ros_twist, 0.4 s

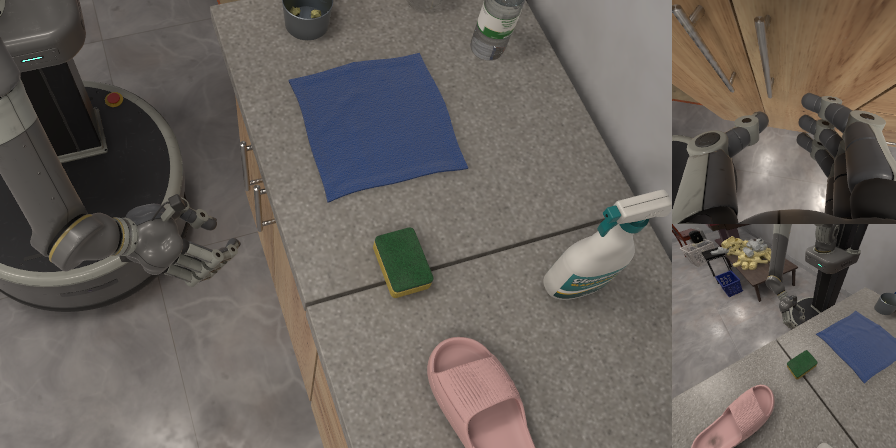R 505 307 228, -9 74 -67, 99 12 0, 39, tips 0 -33 176, 30 30 178, 0 30 178, -30 30 178. Camera 1065 278 1410, -40 19 -90, 31 95 6

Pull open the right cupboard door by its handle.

twist: {linear: {x: -0.087, y: 0.054, z: 0.009}, angular: {x: 0.00, y: -0.01, z: -0.12}}
gripper: {position: 0.039}
thumb: {thumb_x: 0.000, thumb_y: 0.000, thumb_z: 0.000}
index: {index_x: 0.000, index_y: 0.000, index_z: 0.000}
middle: {middle_x: 0.000, middle_y: 0.000, middle_z: 0.000}
ring: {ring_x: 0.000, ring_y: 0.000, ring_z: 0.000}
